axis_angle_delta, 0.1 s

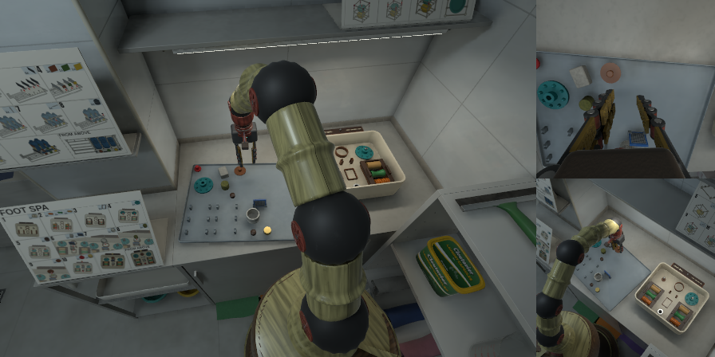R 657 -144 948, 0 -1 -100, -41 -91 1, 39. Base. Camera 41 150 1738, 50 -32 -81, -54 -84 0

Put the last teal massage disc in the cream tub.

position: 2.0 5.5 -0.2; rotation: 0.95 -0.29 0.13 0.5
